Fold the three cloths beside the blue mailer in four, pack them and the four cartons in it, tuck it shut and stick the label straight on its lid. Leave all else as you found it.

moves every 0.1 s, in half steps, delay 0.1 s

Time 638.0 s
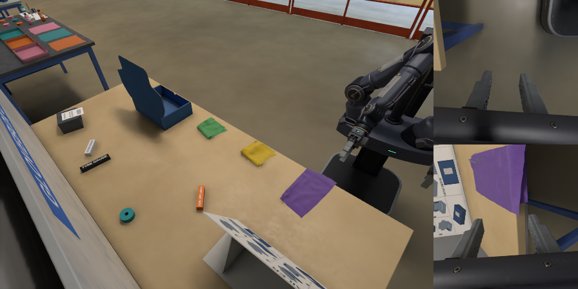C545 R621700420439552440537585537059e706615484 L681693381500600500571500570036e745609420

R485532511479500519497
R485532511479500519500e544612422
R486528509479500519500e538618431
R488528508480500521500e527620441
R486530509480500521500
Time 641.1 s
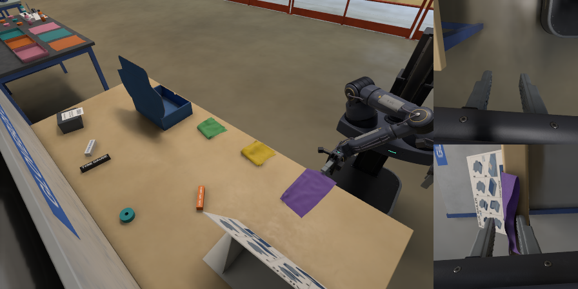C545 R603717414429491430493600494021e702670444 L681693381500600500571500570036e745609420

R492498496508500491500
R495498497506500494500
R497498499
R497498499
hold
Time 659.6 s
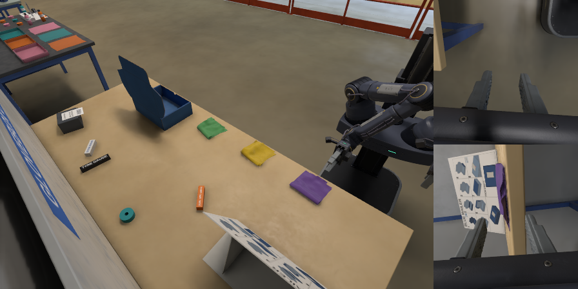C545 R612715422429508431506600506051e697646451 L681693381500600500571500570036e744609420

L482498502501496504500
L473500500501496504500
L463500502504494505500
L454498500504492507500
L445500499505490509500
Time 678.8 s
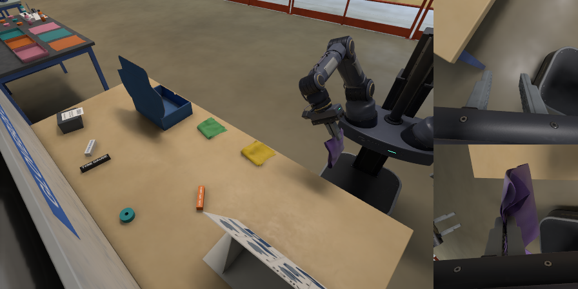C545 R606665414545576454446565554003e626617504 L681685377456589515531500595036e762609419

hold
B500497500
B501492500
B502487500
B502482500
B503476500
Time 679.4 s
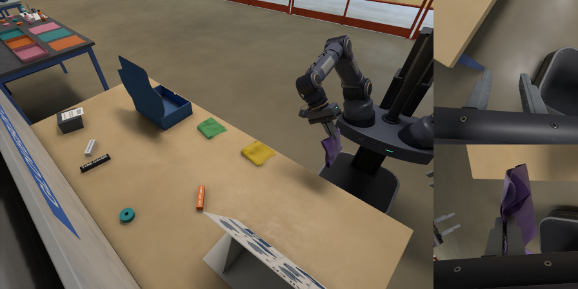C545 R601665417545576454446564554003e622617507 L677685380456588515531500595036e758609422

B504471500
B505466500
B505462500
B505457500
B506452500
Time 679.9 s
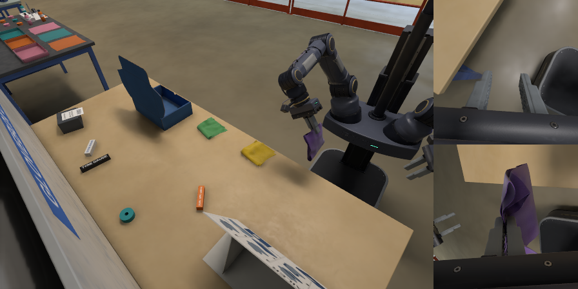C545 R587665426545576454446565554003e609617515 L662685389456588515531500595036e745609430

B507448500
B508444500
B508441500
B508439500
B508436500
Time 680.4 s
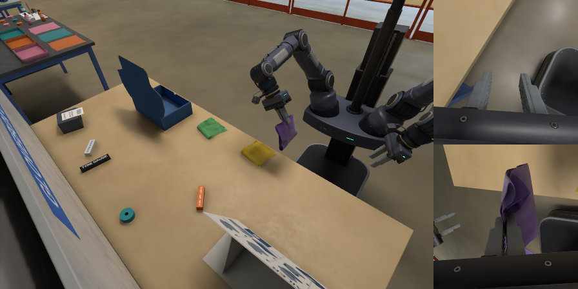C545 R558665444545576454446565554003e579617534 L633685407456588515531500595036e715609449

B509433500
B510429500
B510428500
B509428500
B509427500
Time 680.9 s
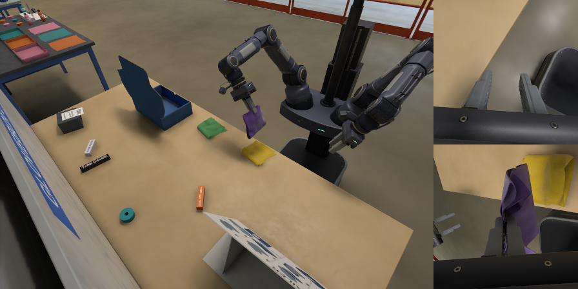C545 R529665462545576454446565554003e553617550 L604685425456589515531500595036e689609465

B510427500
B510427500
B509427500
B509428500
L503498501 B510429501
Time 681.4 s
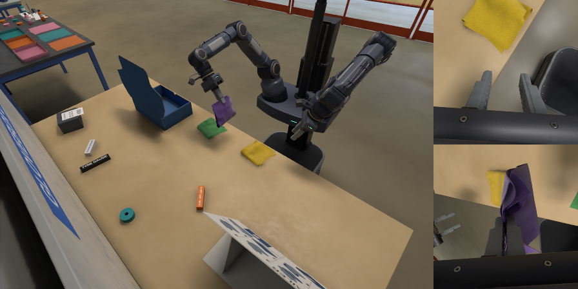C545 R495665484545576454446565554003e519617572 L570685447456588515531500595036e655609487

B509432500
B509433500
B509435500
B508437500
B508440500
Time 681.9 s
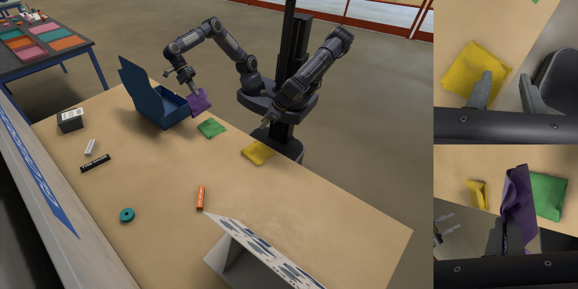C545 R464665503545576454446565554003e487617592 L539685466456589515531500595036e623609506

B507444500
B507449500
B506454500
B506457500
B505462500
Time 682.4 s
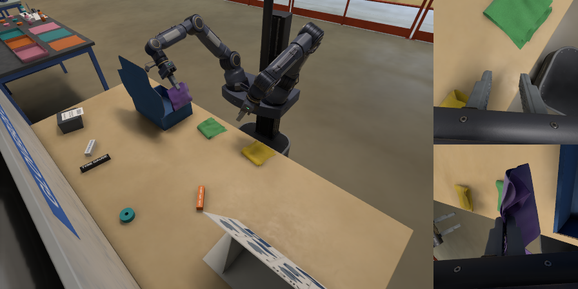C545 R437665520545576454446565554003e458617610 L512685483456589514531500595036e594609525

B504467500
B504471500
B503477500
B502482500
B502487500
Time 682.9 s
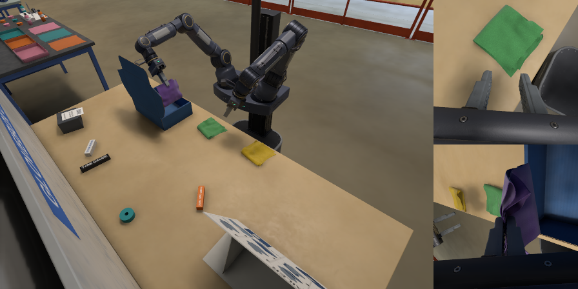C545 R425665528545576454446565554003e445617618 L500685491456589514531500595036e581609533

B501492500
hold
hold
hold
hold
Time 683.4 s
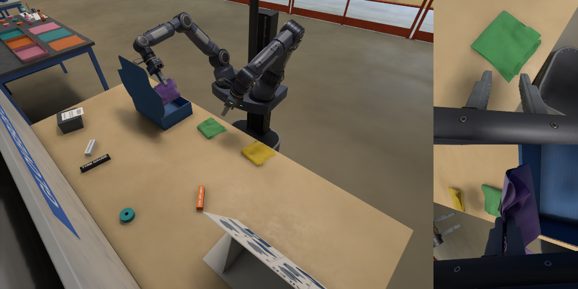C545 R423665529545576454446565554003e444617619 L498685492456589515531500595036e580609534

hold
hold
hold
hold
hold
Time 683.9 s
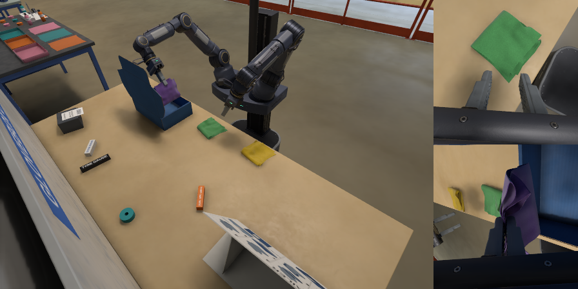C545 R423665529545576454446565554003e444617619 L498685492456589515531500595036e580609534

hold
hold
hold
hold
hold
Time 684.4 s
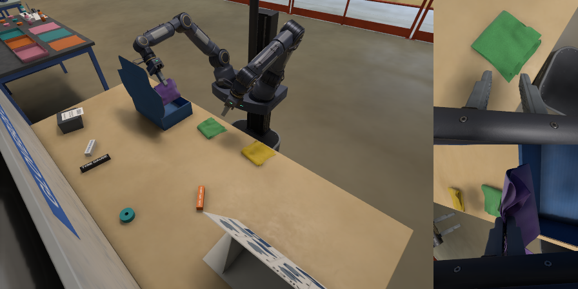C545 R423665529545576454446565554003e444617619 L498685492456589515531500595036e580609534

hold
R503500501
R502502499
R503504497
R503508497
R505512496
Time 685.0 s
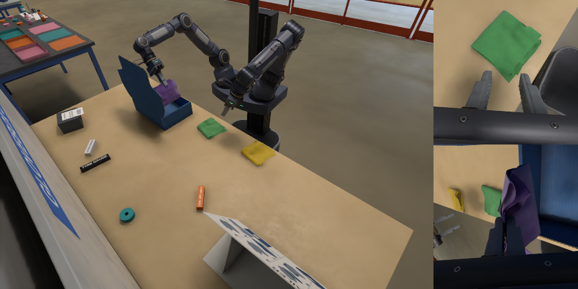C545 R423666528545576454446565554003e443618619 L498685492456589515531500595036e580609534

R504516494
R504520492
R505524490
R504526492
R504530492
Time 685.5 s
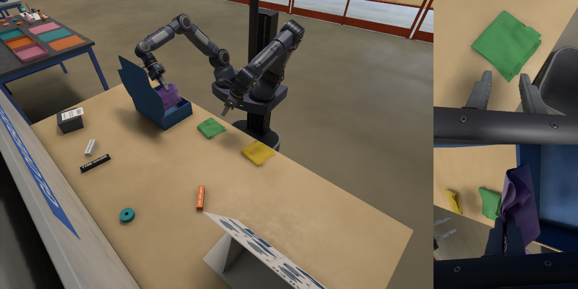C545 R424671525545576454446565554003e443619617 L498685492456589515531500595036e580609534

R502530493
R503530495
R503530497
R501532497
R500530500500498500500
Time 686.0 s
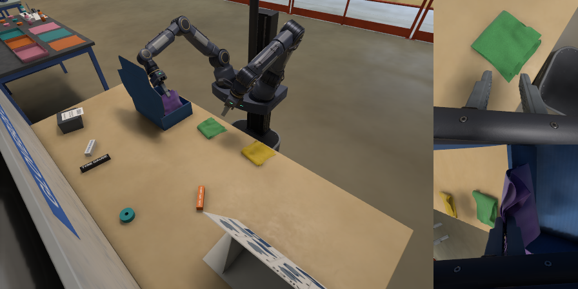C545 R425681523545576454446565554003e441621615 L498685492456589515531500595036e580609534

R501532502
R499532503
R497530505
R496530508
R494530508
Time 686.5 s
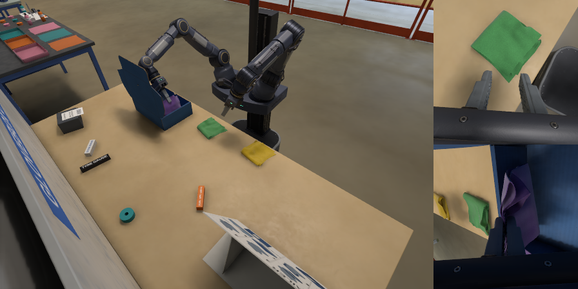C545 R424689524546576454446565554003e439623614 L498685492456589515531500595036e580609534

R490528509
R490524514
R487522517
R483522520
R482522521
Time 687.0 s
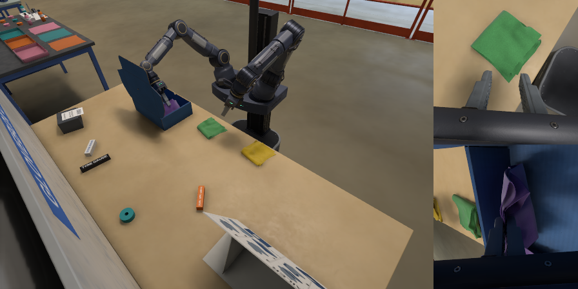C545 R421697527546576454446565554003e436625615 L498685492456589515531500595036e580609534

R481520519
R483520520
R483520520
R483520520
R483520518
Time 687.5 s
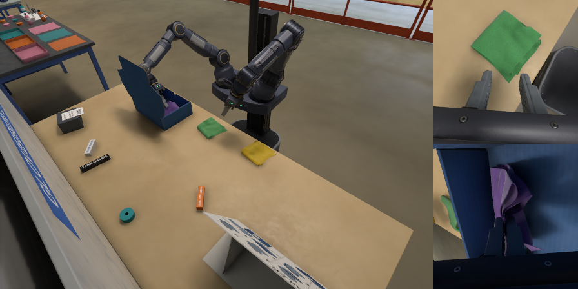C545 R415703533546576454446565554003e433628617 L498685492456589515531500595036e580609534

R483520518503500501500
R485522518
R488522514501500502500
R490520514501500502500
R493518511
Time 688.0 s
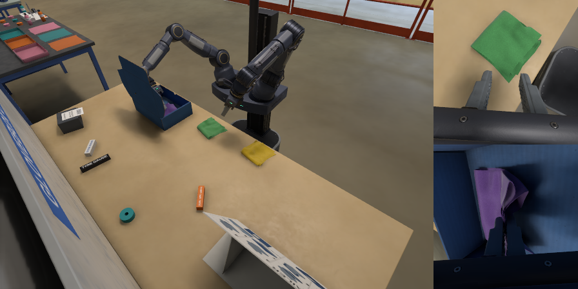C545 R411709537545577455445564554003e431630617 L498685492456589515531500595036e580609534

R497516505
R501514502
R501512502
R501508502
hold
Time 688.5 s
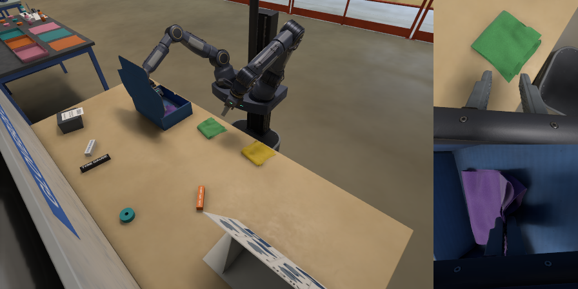C545 R411713538545577455445563555003e429632617 L498685492456589515531500595036e580609534

R502500499
hold
hold
hold
R501498502501500504510
R501496504504500505515
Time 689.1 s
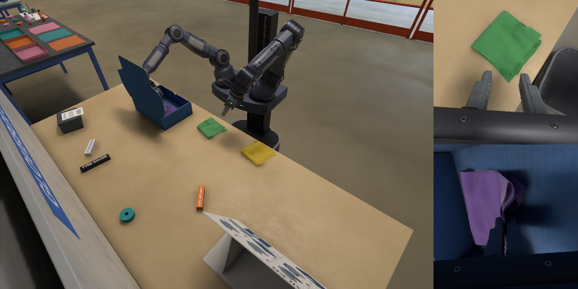C545 R410714537544578456445563555003e430632617 L498685492456589515531500595036e580609534

R501494504
R501494502503500503517
R499496503504500505500
hold
R499498504503500503500
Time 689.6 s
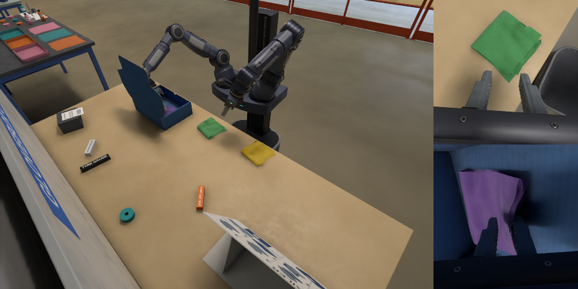C545 R410713538542581458443559557020e431630616 L498685492456589515531500595036e580609534

R499498504503500503500
R501498502503500503500
R499498503503500503500
R497498505504500505500
R496500508506500506500
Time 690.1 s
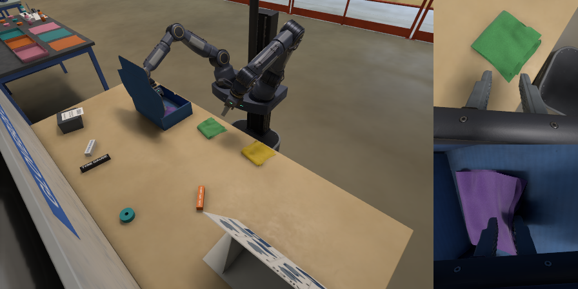C545 R410713538539583461441556559020e432629616 L498685492456589515531500595036e580609534

R492500509507500508500
R490498509509500510500
R489498512510500511500
R490500514512500511500
R489500516513500513500
